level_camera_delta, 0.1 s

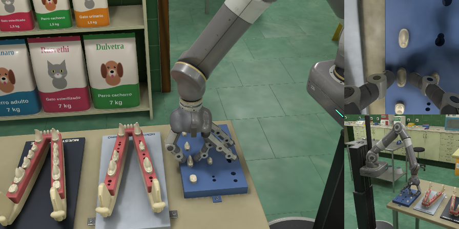R 36 758 840, -1 100 0, 100 1 9, 21, tips 0 -23 176, 30 125 157, 0 21 178, -30 122 160. Base. Camera 1754, -1 59 81, 100 2 0

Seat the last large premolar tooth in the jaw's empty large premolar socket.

R500500500500500500499t500502500i500499501m500497500r500504496 B500500500
